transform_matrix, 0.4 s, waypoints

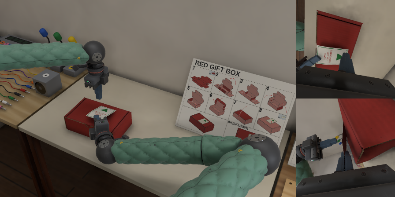R 780 -41 100, 90 43 -8, -11 4 -99, 0. L 886 -29 134, 0 0 -100, 95 -32 0, 0. Base. Camera -173 -366 948, 79 10 -60, 12 -99 -1
right matrix: 0.427 -0.113 0.897 0.780 -0.900 0.042 0.433 -0.041 -0.086 -0.993 -0.084 0.100; gripper: 0.000
left matrix: 0.318 0.948 -0.005 0.886 0.948 -0.318 0.002 -0.029 0.000 -0.005 -1.000 0.134; gripper: 0.000
base: 0.000 0.000 0.000

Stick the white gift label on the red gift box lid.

right matrix: 0.428 -0.115 0.896 0.779 -0.899 0.041 0.435 -0.042 -0.087 -0.993 -0.085 0.090
left matrix: 0.326 0.945 0.007 0.874 0.945 -0.326 0.002 -0.061 0.004 0.006 -1.000 0.088
base: 0.000 0.000 0.002
